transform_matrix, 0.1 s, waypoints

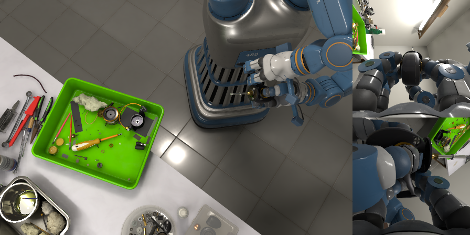R 400 -159 272, -25 -51 -82, 10 -86 50, 9, tips 0 -19 114, 16 8 119, -14 16 116. L 447 -143 247, 5 -94 34, 16 34 92, 27, tips 0 26 117, 15 -23 118, -15 -24 118. Camera 687 -402 901, -31 4 -95, 14 99 0
right matrix: 0.963 0.103 -0.247 0.400 -0.039 -0.859 -0.511 -0.159 -0.265 0.502 -0.823 0.272; gripper: 0.009; thumb: 0.000 -0.019 0.114; index: 0.016 0.008 0.119; middle: -0.014 0.016 0.116
left matrix: 0.985 0.163 0.050 0.447 -0.009 0.344 -0.939 -0.143 -0.170 0.925 0.340 0.247; gripper: 0.027; thumb: 0.000 0.026 0.117; index: 0.015 -0.023 0.118; middle: -0.015 -0.024 0.118

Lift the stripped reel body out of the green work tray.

right matrix: 0.962 0.109 -0.251 0.400 -0.037 -0.857 -0.514 -0.159 -0.271 0.504 -0.820 0.272; gripper: 0.000; thumb: 0.000 -0.010 0.109; index: 0.017 -0.012 0.103; middle: -0.018 0.010 0.112
left matrix: 0.985 0.163 0.050 0.447 -0.009 0.344 -0.939 -0.143 -0.170 0.925 0.341 0.247; gripper: 0.008; thumb: 0.000 0.008 0.107; index: 0.015 -0.010 0.111; middle: -0.015 -0.010 0.111
